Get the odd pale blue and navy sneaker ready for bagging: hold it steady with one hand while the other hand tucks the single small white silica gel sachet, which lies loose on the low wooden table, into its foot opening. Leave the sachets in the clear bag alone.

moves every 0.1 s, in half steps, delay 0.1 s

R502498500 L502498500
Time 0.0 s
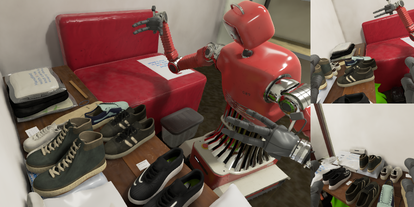C534 R492565513470507405405510530126t518426647i518574647m482574647r482426647e544635569 L566589362432507573572527564126t518574647i518426647m482426647r482574647e670635330

hold
R500498500e504500496 L500498500e502498504
Re506498494 Le504494506
Re508498492 Le508492510
R500502500e513498489 Le507490514
Re515494487 L502500500e509486516
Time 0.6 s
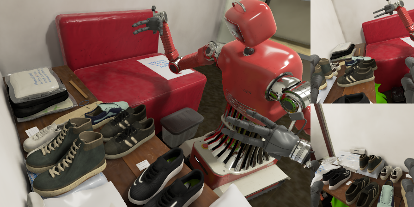C534 R491565513470507405405511530126t518426647i518574647m482574647r482426647e546634568 L566589362432507573572527564126t518574647i518426647m482426647r482574647e671634331

Re517492487 Le511484519
Re521490485 Le511480519
Re521490483 Le511478521
Re523488483 Le511478521
Re523486483 Le509476520
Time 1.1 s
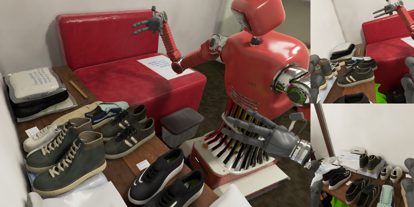C534 R491565513470507405405510530126t518426647i518574647m482574647r482426647e550632564 L566589362432507573572527564126t518574647i518426647m482426647r482574647e673629336

Re523484483 Le509476520
R502498502e523484483 Le509474518
Re523482485 Le509474518
Re523480485 Le507474518
Re523482485 Le507476518
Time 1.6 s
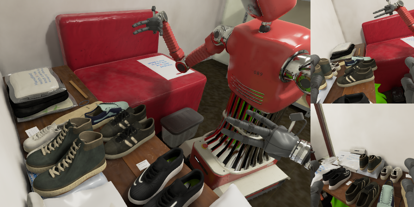C534 R492565513470507405405510530126t518426647i518574647m482574647r482426647e556627560 L566589362432507573572527564126t518574647i518426647m482426647r482574647e676622342

R502498500e519484489 L502496500e505480514
R502496500e514486491 Le504482510
Re510488492 Le504486508
R502494500e508490494 L500496502e502488506
Re504492498 Le502492504
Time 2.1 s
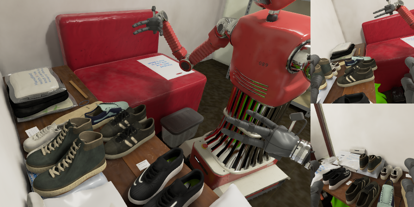C534 R492566513470507405405511530126t518426647i518574647m482574647r482426647e561623556 L566589362432507573572527564126t518574647i518426647m482426647r482574647e677617345

hold
L502496500
hold
hold
hold
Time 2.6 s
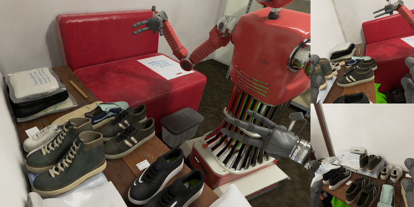C534 R492565513470507405405511530126t518426647i518574647m482574647r482426647e562622556 L566589362432507573572527564126t518574647i518426647m482426647r482574647e677616346

R498502496502502500500t500502500i500499500m500499500r500501500 L494502504500494498500t500498500i500502500m500502500r500498500
R494512492504504498500t500505500i500495500m500495500r500505500 L484508509502488494500t500495500i500505500m500505500r500495500
R491520486506504498500t500508500i500492500m500492500r500508500 L475514517504480490500t500492500i500508500m500508500r500492500
R487526479508506498500t500510500i500490500m500490500r500510500 L467518518505472486500t500490500i500510500m500510500r500490500
R483534475510508496500t500508500 L463520522505468484500t500490500i500510500m500510500r500490500
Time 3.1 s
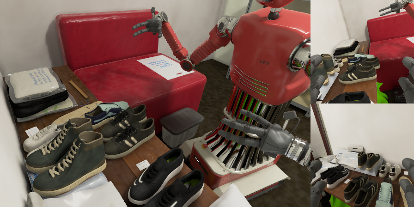C534 R490568511468510406406511533121t518432647i518568647m482568647r482432647e563623556 L562592364426509567567523571121t518569647i518431647m482431647r482568647e679616347

R481542473512510495500t500507502i500487503m500487503r500513503 L461522522503468484500t500492500i500510500m500510500r500490500
R479544471514510495500t500495500i500501500m500501500r500499500 L459524522505468484500t500494500i500511500m500511500r500489500
R479544469514510497500t500497499i500499499m500499499r500501499 L461522522505468484500t500495500i500511500m500511500r500489500
R479542469514510497500t500501499 L463520524505470486500t500494500i500511500m500511500r500489500
R483538473512510497500t500505499 L467516520503472488500t500493500i500511500m500511500r500489500e465544526
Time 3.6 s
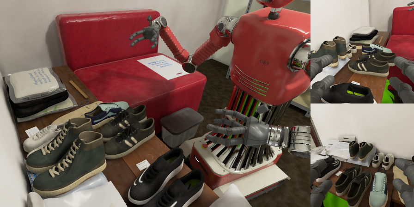C534 R484581503461523411410510542108t518436647i518560648m482560648r482440648e566625555 L551599370412519543545510589091t518555647i518448647m482448647r482552647e681612344

R483540473512510495500t500517501i500479501m500479501r500521501 L467518518503472486500t500492500i500511500m500511500r500489500e445580563
R479544471512510495500t500501500i500500499m500500499r500500499 L461522520505470484500t500492500i500512500m500512500r500488500
R478548467514510495500i500504499m500504499r500496499e499508486 L455524522505466484500t500492500i500512500m500512500r500488500
R478546467514510497500e499508484 L457522522505466484500t500492500i500505500m500505500r500495500
R478546467514512497500e499506486 L457522522505466482500t500491500i500505500m500505500r500495500
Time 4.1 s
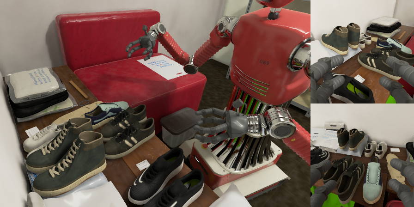C534 R478594495454535418415508551095t518443647i518554647m482554647r482446647e567626553 L540606375406530518520502598062t518544647i518465647m482465647r482535647e665630359

R477546469514512495500e497506486 L457522522505466482500t500491500i500504500m500504500r500496500
R478548467512510495500e495508484 L457524522505466482500t500495500
R477548469512508497500e495508482 L457524522505466484500t500495500
R477548469512508497500 L455524522503466484500t500497499i500505499m500505499r500495499
R477548469510508496500 L455524524503468484500t500492498i500510497m500510497r500490497
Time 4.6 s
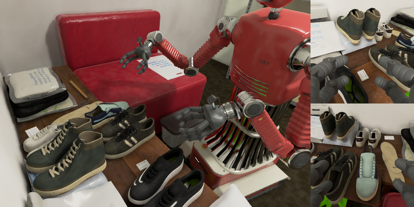C534 R471609486449547428420504560102t518441647i518558646m482558646r482442646e565628548 L528614380411545490487495599046t518532647i518471647m482471647r482529647e641641384

R477550469508508496500 L455528522505468482500t500498500i500499500m500499500r500501500
R477548469508506498500 L455532520505466482500
R475548469508506498500e494512468 L451538520505466484500e437486561
R477548471506506498500e496512466 L449546518505468484500e442482545
R479546471504504498500e495510472 L447556513505470484500e443482511
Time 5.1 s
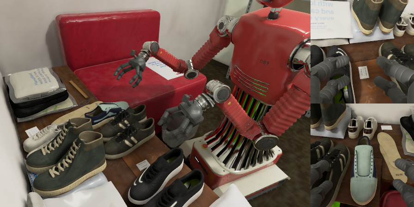C534 R464624478446555436424501566102t518441647i518558646m482558646r482442646e563630541 L515624386427559467456496590041t518529647i518472647m482472647r482528647e622640405

R477546475504502498500e495508474 L445570511505470484500e442482491
R479542477 L450580500503474488500e456484496
R485534481 L458584494502482492500e474488503
R489524485 L470572491502492496500e488494501
R492518490 L482554491502496498500e496500496
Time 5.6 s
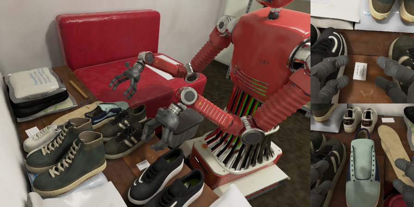C534 R459636471445557439426500567102t518441647i518558646m482558646r482442646e562632534 L501644387445569453435500576042t518529647i518471647m482471647r482529647e609635407

R494510494 L492532494
L498510496
hold
hold
R502498500
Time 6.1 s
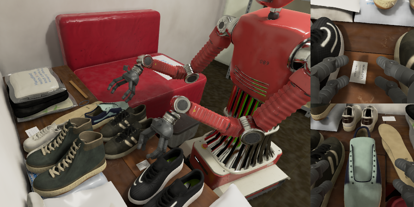C534 R457639469445557439426500567102t518441647i518558646m482558646r482442646e562633533 L498653385447570452433500574042t518529647i518471647m482471647r482529647e608635406

hold
hold
R502494500 L502494502
hold
hold
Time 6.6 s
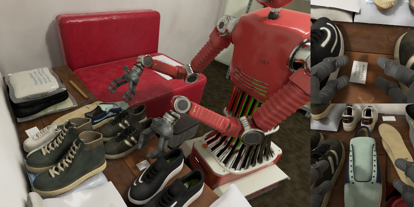C534 R457639469445557439426500567102t518441647i518558646m482558646r482442646e562633533 L498652385446570452433500575042t518529647i518471647m482471647r482529647e608635406

hold
R492508492500502500500 L496508494
R483524481 L492522490
R471542469 L493532486
R466550464500502502500 L493534488
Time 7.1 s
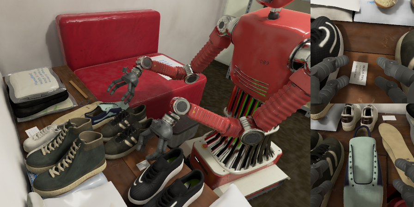C534 R455642467445557439426500568102t518441647i518558646m482558646r482442646e561633531 L498655384446570452433500575042t518529647i518471647m482471647r482529647e608635406

R468552464 L496530490
R475544471e488500463 L500518496
R481532481 L500512500
R488522489 L500510500
R496510496 L502506500
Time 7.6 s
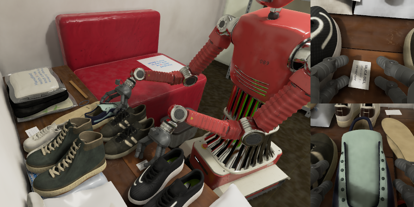C534 R447655459444557440427500568102t518441647i518558646m482558646r482442646e557632522 L496662382446570452433500575042t518529647i518471647m482471647r482529647e609635405

hold
L502502500
hold
Rt500503500i500498500m500498500r500502500
Rt500506500i500494500m500494500r500506500
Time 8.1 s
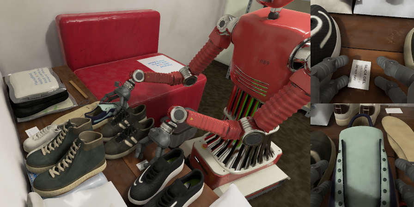C534 R447657458444557440427500568102t518441647i518558646m482558646r482442646e556632521 L496663382446569452433500575042t518529647i518471647m482471647r482529647e609635405

hold
Ri500494500m500494500r500506500
Ri500494500m500494500r500506500
Rt500501499i500494500m500499500r500506500
Rt500503499i500494500r500501500
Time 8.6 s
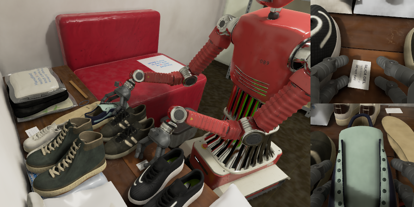C534 R447657458444557440427500568088t518446647i518551646m482552646r482449646e556632522 L496663382446569452433500575042t518529647i518471647m482471647r482529647e609635405

Rt500504500i500494500
Rt500504500i500494500
Rt500504500i500499500
Rt500504500
hold
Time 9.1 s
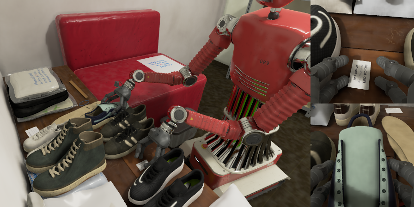C534 R447657458444557440427500568077t518452646i518545646m482553646r482449646e556632521 L496663382446569452433500575042t518529647i518471647m482471647r482529647e609635405

Rt500502500 Lr500501500
R500498500t500502500
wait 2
Rt500505500i500488499m500487500r500513500
Rt500520497i500466493m500464496r500535495
Rt500534492i500448483m500446487r500554486
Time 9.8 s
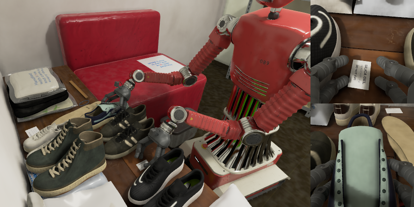C534 R447657458444557440427500568072t518456646i518544646m482550646r482450646e556632521 L496663382446569452433500575042t518529647i518471647m482471646r482529646e609635405

Rt500537490i500446480m500444483r500558482
Ri500449480
Rm500449483
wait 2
L502500500t500496500i500504500m500503500r500497500
L502498498t500495500i500505500m500505500r500495500
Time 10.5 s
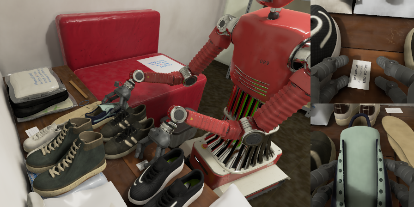C534 R447657458444557440427500568061t518461646i518538646m482544647r482456647e556632521 L496663382446569452433500575042t518529647i518471647m482471646r482529646e609635405

Lt500495500i500505500
Lt500495500i500505500m500505500r500495500
Lt500495500i500505500m500505500r500495500
Lt500495500i500505500m500505500r500495500
Lt500495500i500505500m500505500r500495500
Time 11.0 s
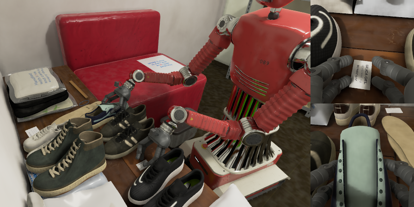C534 R447657458444557440427500568061t518461646i518538646m482544647r482456647e556632521 L496663382446570452433500575027t518521647i518478647m482476647r482523646e609635405

Lt500495500i500505500m500505500r500495500
Lt500495500i500505500m500505500r500495500
Lt500495500i500505500m500506500r500495500
Lt500495500i500505500m500506500r500494500
Lt500495500i500505500m500507499r500499499
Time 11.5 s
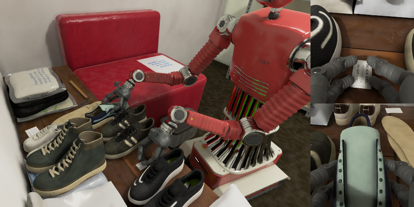C534 R447657458444557440427500568061t518461646i518538646m482544647r482456647e556632521 L496663382446570452433500575012t518513647i518485647m482480647r482518647e609635405

L500498500t500495500i500505500m500508499r500499499
L500496500t500495500i500505500m500508499
L500490500t500496500i500506500m500503499
L502482500t500499499i500502499m500505498r500495498
L502470500t500495497i500509495m500512495r500488496e496498494
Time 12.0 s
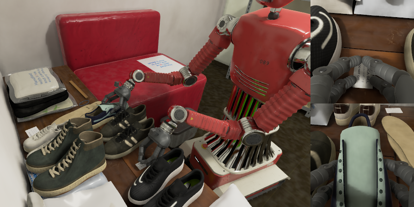C534 R447657458444557440427500568061t518461646i518538646m482544647r482456647e556632521 L496662382446570452433500575000t518506647i518492647m482483648r482520647e609635405

L500464500t500494497i500509495m500513495r500487496
L500474500i500507496m500512495r500488496
Lt500498499i500503499m500508497r500492498
hold
Lt500499499i500503499
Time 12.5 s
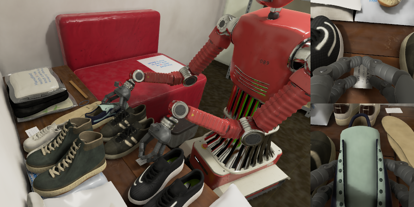C534 R447657458444557440427500568061t518461646i518538646m482544647r482456647e556632521 L496656382446570452433500575000t518505646i518493646m482484647r482520647e608635404

hold
Le498500468
L500496502e493498436
Lt500497499e489494427
Le487490427
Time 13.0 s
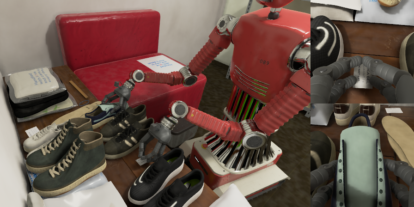C534 R447657458444557440427500568061t518461646i518538646m482544647r482456647e556632521 L496656382446569452433500575000t518506646i518493646m482484647r482520648e607635398

Le487484431
Le485480433
Lt500498499e483476435
Le481472437
Le479470441
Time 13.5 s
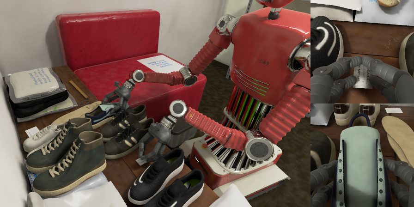C534 R447657458444557440427500568061t518461646i518538646m482544647r482456647e556632521 L496656382446569452433500575000t518506646i518493646m482484647r482520648e602630379

Le479468447
R502494500 L500494500500502500500e478464451
R502482502 L502478500500506496500e480464455
R502464502500500500500 L502458502502512492500e486472465
R502442504 L502432504505518488500e485472471
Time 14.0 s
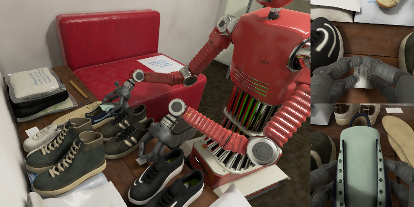C534 R447656458444557440427500568061t518461646i518538646m482544647r482456647e556632522 L496655382446570453435501576000t518506646i518493646m482484647r482520648e596621365

R506426504 L502414506505524482500e479466471
R508412504 L502402508505528480500e471460473
R510406502 L502400506505528480500e469456474
R518404495500496502500 L500398506505528480500e465450478
R533410486500490506500 L500396508505530480500e461446484
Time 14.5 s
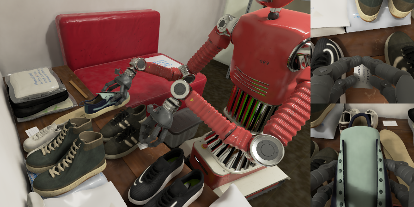C534 R448637459444557440427500568061t518461646i518538646m482544647r482456647e553630523 L497633384449580468454506589000t518506646i518493646m482484647r482520648e590611357

R549430470502484508500 L501404512507528478500e458446492
R562450455502478510500 L499412514507526476500e456444500
R569472447501476512500 L497426514507526476500e456440502
R573486443501474512500 L497436518507524474500e458428496
R575494442501474512500 L497446522507520472500e460424498
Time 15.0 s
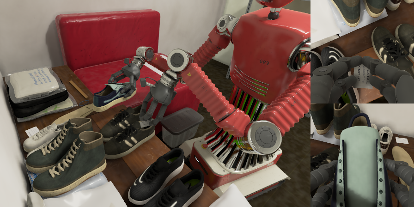C534 R462621449450554433417492556061t518461646i518538646m482544647r482456647e553630525 L497609388460591486481507598000t518506646i518493646m482484647r482520648e579595355

R573496441501474512500 L497456524507518472500e462426506
R575498440501474512500 L495468526509518470500e463434514
R571496443501474512500 L495476528509516470500e467440522
R564496451501476512500 L497486528507512472500e471448527
R556494457502480510500 L497492528507510476500e475454527
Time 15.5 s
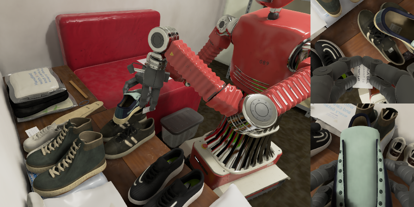C534 R482621433461551423408481534061t518461646i518538646m482544647r482456647e558633524 L496599395486599498500502600000t518506646i518493646m482484647r482520648e568576358

R544498466502484506500 L497498522507508480500e481466523
R527496479500490504500 L497498512505504488500e487478515
R512494491 L500496506
hold
L502496500500500500500
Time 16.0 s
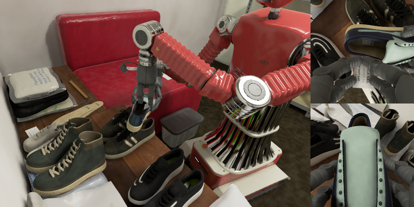C534 R492621424468549419406476522061t518461646i518538646m482544647r482456647e560634522 L495599399501600503506497600000t518506646i518493646m482484647r482520648e563568363

hold
hold
R502496502 L486502501500498500500e496486506
L472510501500496500500e489474514
L470516501500496500500e489476517
